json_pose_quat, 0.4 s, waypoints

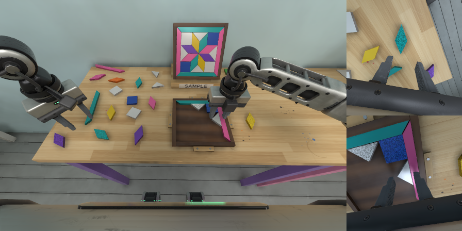R 383 -167 902, 0 0 -100, -1 -100 0, 38. L 329 296 948, 0 0 -100, -74 67 0, 47. Base. Head 0 55. Camera 112 0 1285, 57 0 -82, 0 -100 0
{"right": {"position": [0.383, -0.167, 0.902], "rotation": [0.001, -1.000, 0.006, 0.002], "gripper": 0.038}, "left": {"position": [0.329, 0.296, 0.948], "rotation": [0.001, 0.403, -0.915, 0.000], "gripper": 0.047}, "base": [0.000, 0.000, 0.000], "head": [0.001, 0.960]}

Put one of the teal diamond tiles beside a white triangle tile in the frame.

{"right": {"position": [0.370, -0.217, 0.950], "rotation": [0.001, -0.997, 0.084, 0.001], "gripper": 0.047}, "left": {"position": [0.321, 0.267, 0.909], "rotation": [0.001, 0.315, -0.949, -0.001]}}
